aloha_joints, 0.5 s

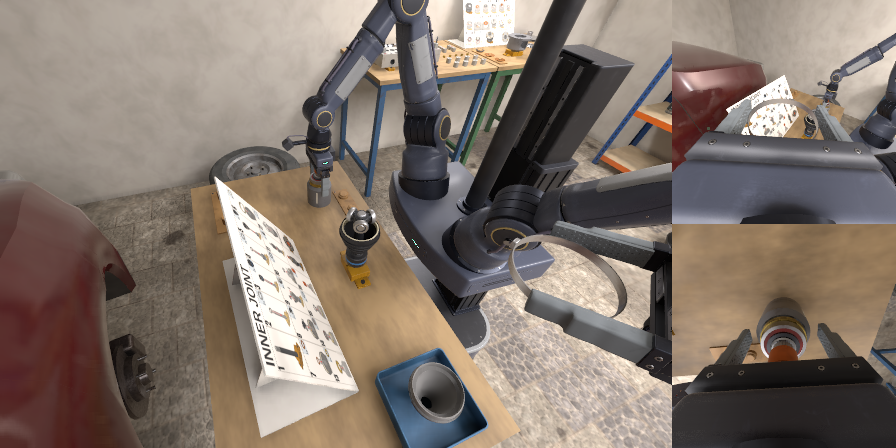R joints -31 26 -32 117 -10 42 5, 393 -197 72, 0 0 -100, 8 -100 0, 96. L joints -47 -27 -78 79 37 94 -88, 328 435 438, 59 -79 -18, -80 -60 0, 92. Torso joints 405. Base. Camera 574 539 656, -22 -67 -71, -96 28 4
[-0.817, -0.464, -1.360, 1.373, 0.650, 1.635, -1.532, 0.84, -0.543, 0.460, -0.550, 2.034, -0.174, 0.733, 0.086, 0.87, 0.405, 0.000, 0.000, 0.000]

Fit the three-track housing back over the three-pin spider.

[-0.818, -0.464, -1.360, 1.373, 0.650, 1.635, -1.533, 0.73, -0.539, 0.466, -0.548, 2.037, -0.173, 0.722, 0.085, 0.59, 0.405, 0.000, 0.000, 0.000]
